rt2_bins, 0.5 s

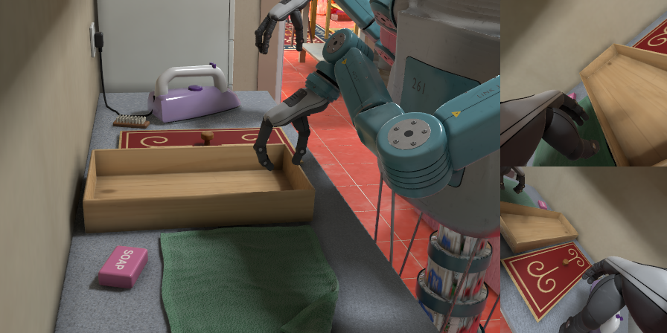R 160 -563 1082, 0 0 -100, 100 2 0, 86, tips 15 -4 124, 21 96 126, 4 98 125. L 377 -95 986, 0 0 -100, -100 7 0, 39, tips 15 -20 124, 21 -74 125, 4 -74 126. Base. Camera 832 801 1404, -37 -84 -40, -92 39 4

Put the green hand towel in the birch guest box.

0 191 179 87 128 128 147 133 128 140 128 128 115 128 128 115 128 132 156 119 128 128 64 150 128 128 128 128 128 128 128 128 128 128 128 128
